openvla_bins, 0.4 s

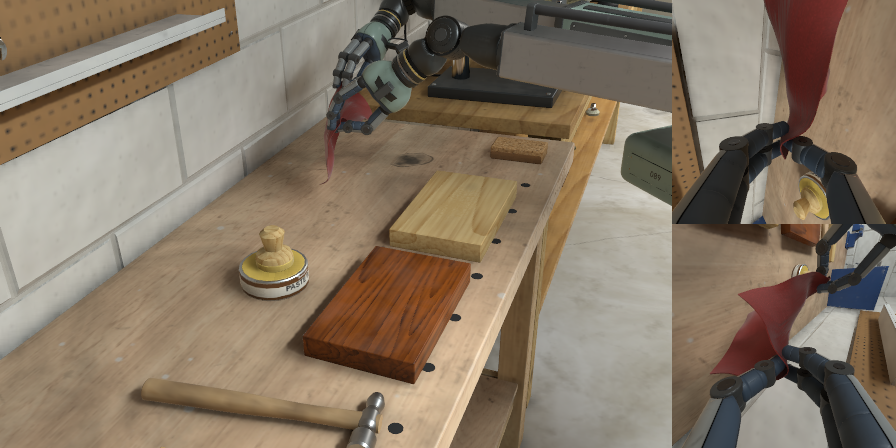R 16 -275 1401, -52 80 -30, -27 -49 -83, 0, tips 0 -7 145, 12 6 147, -12 4 147. L 4 -178 1248, -72 48 50, 63 75 20, 0, tips 0 6 145, 12 -3 147, -12 -3 147. Camera 615, -5 -88 -47

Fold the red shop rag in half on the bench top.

154 138 136 136 114 128 0 128 128 128 128 128 128 128 128 128 154 138 136 126 138 126 0 128 128 128 128 128 128 128 128 128
